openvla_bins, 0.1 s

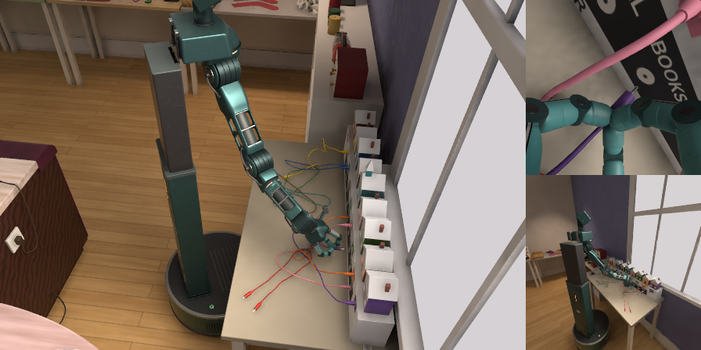R 265 273 1574, 65 61 45, 27 37 -89, 1, tips 0 -10 138, 5 3 134, -9 5 138. Base. Camera 1309, 2 -74 -67

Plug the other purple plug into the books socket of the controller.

128 128 128 128 128 128 0 128 127 130 129 129 130 126 129 130 128 128 128
